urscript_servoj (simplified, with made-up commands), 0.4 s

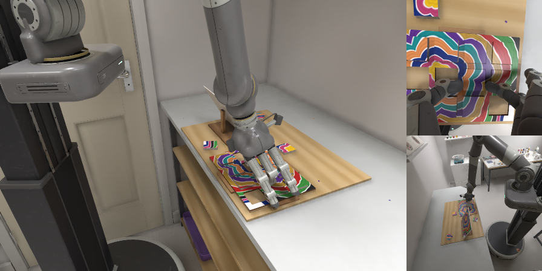R joints 18 53 11 120 20 -8 38, 558 -36 889, 27 6 -96, 40 -92 5, 44, tips 0 -35 158, 30 111 167, 0 32 160, -30 111 168. Torso joints 945. Base. Camera 444 -673 1369, -6 87 -48, 100 5 -4
servoj([0.3078, 0.9194, 0.1957, 2.0899, 0.3565, -0.1442, 0.6591])
rq_move(182)
set_thumb([0.000, -0.035, 0.158])
set_index([0.030, 0.111, 0.167])
set_middle([0.000, 0.032, 0.160])
set_ring([-0.030, 0.111, 0.168])
set_torso([0.945])
set_base([0.000, 0.000, 0.0000])

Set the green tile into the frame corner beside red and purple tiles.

servoj([0.2984, 0.8738, 0.1815, 2.1083, 0.1875, -0.0152, 0.4899])
rq_move(173)
set_thumb([0.000, -0.037, 0.158])
set_index([0.030, 0.121, 0.160])
set_middle([0.000, 0.035, 0.160])
set_ring([-0.030, 0.121, 0.160])
set_base([0.000, 0.000, 0.0004])
